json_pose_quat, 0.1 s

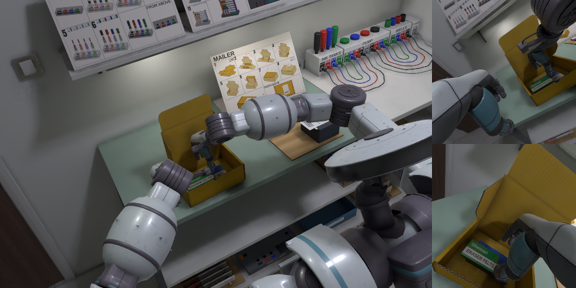R 781 171 908, 1 0 -100, 100 7 1, 64, tips 21 16 153, 30 100 155, 6 101 155. L 621 362 996, 16 1 -99, -98 -5 -16, 59, tips 22 -18 153, 30 -98 155, 6 -98 155. Base. Camera -228 524 1879, 71 -29 -64, -46 -88 -11
{"right": {"position": [0.781, 0.171, 0.908], "rotation": [0.004, 0.683, 0.730, 0.003], "gripper": 0.064, "thumb": [0.021, 0.016, 0.153], "index": [0.030, 0.100, 0.155], "middle": [0.006, 0.101, 0.155]}, "left": {"position": [0.621, 0.362, 0.996], "rotation": [0.060, -0.724, 0.685, -0.057], "gripper": 0.059, "thumb": [0.022, -0.018, 0.153], "index": [0.030, -0.098, 0.155], "middle": [0.006, -0.098, 0.155]}, "base": [0.000, 0.000, 0.000]}

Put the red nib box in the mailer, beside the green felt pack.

{"right": {"position": [0.781, 0.171, 0.910], "gripper": 0.065}, "left": {"position": [0.622, 0.362, 0.995], "gripper": 0.060, "thumb": [0.021, -0.017, 0.153], "index": [0.030, -0.097, 0.155]}}
